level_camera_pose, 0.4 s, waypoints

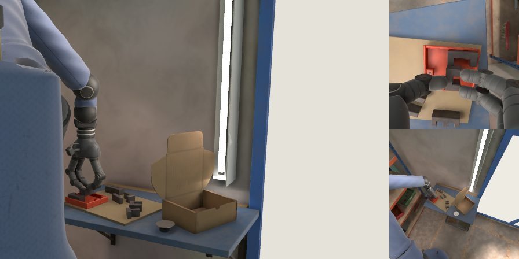R -357 460 1433, 1 100 -2, -83 1 56, 19, tips 0 -22 160, 15 19 160, -15 19 160. Base. Camera 516, 1 17 99, 100 -3 0
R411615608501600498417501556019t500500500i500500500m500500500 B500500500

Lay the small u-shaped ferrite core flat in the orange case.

R411618608501600498417501556004t500509495i500493497m500495498
